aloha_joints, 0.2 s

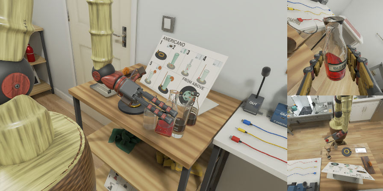R joints -6 19 34 127 -92 72 -47, 390 -225 152, 14 -94 -31, -64 -32 69, 54. Torso joints 256. Base. Camera -89 -466 535, 70 51 -50, 61 -79 6
[-0.111, 0.327, 0.586, 2.218, -1.601, 1.255, -0.825, 0.41, 0.256, 0.000, 0.000, 0.000]

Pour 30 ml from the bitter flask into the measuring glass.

[-0.170, 0.305, 0.610, 2.213, -1.537, 1.254, -0.672, 0.34, 0.256, 0.000, 0.000, 0.000]
